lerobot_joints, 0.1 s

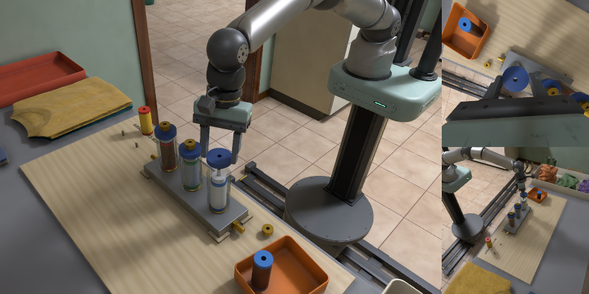R joints 5 60 17 44 -11 68 -23, 779 38 209, 16 9 -98, 48 -88 0, 56. Torso joints 579. Base. Camera 1174 450 688, -54 -56 -63, -73 69 1
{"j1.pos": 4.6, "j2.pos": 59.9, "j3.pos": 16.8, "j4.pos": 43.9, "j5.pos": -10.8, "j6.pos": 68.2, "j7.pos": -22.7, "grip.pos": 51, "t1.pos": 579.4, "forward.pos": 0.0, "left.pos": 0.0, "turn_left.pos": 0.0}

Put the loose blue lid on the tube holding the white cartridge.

{"j1.pos": 4.2, "j2.pos": 60.4, "j3.pos": 16.4, "j4.pos": 43.7, "j5.pos": -10.9, "j6.pos": 68.2, "j7.pos": -22.1, "grip.pos": 43, "t1.pos": 579.4, "forward.pos": 0.0, "left.pos": -0.2, "turn_left.pos": 0.0}
